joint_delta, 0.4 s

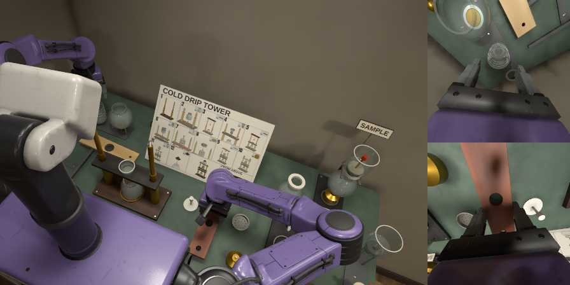R joints 95 48 58 123 -82 -76 98, 377 -158 758, 0 1 -100, -1 100 1, 57. L joints 123 29 7 67 -8 -66 57, 590 425 854, 0 0 -100, -71 70 0, 76. Torso joints 697. Base. Camera -60 -224 1729, 59 14 -79, 37 -92 11

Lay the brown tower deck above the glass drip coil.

R590485548529644420475488 L499500500500500501499500 B500500500
